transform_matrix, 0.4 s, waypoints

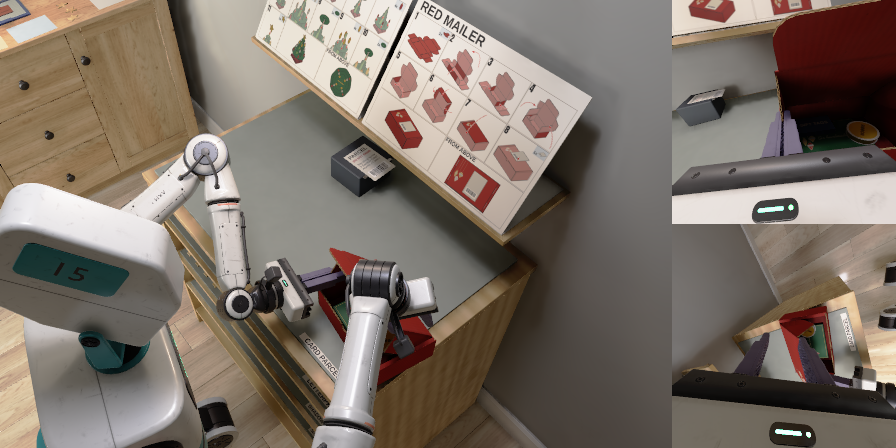R 538 -138 245, 38 12 -92, -87 38 -31, 54. L 525 94 106, 96 6 -26, 6 -100 0, 2. Base. Camera 188 -565 1190, 27 57 -78, 90 -44 -1
right matrix: -0.309 -0.872 0.379 0.538 -0.918 0.378 0.122 -0.138 -0.249 -0.310 -0.917 0.245; gripper: 0.054
left matrix: 0.257 0.058 0.965 0.525 0.016 -0.998 0.056 0.094 0.966 0.001 -0.258 0.106; gripper: 0.002
base: 0.000 0.000 0.000

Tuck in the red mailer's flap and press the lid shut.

right matrix: 0.029 -0.967 0.252 0.537 -0.999 -0.024 0.025 -0.071 -0.018 -0.253 -0.967 0.245
left matrix: 0.261 0.058 0.964 0.525 0.020 -0.998 0.054 0.094 0.965 0.005 -0.262 0.106; gripper: 0.000
